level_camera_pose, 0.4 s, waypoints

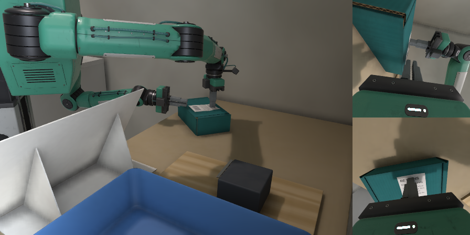R 157 420 1177, 0 100 -1, 31 -1 -95, 0. L 37 410 1168, 97 6 -25, 6 -100 1, 6. Base. Camera 511, 0 38 93, 100 0 0
R539605544500600499531499405000 L509603542597506475506400501006 B500500500

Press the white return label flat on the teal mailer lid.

R539606544500600499531499405000 L500600549597506475506400501008
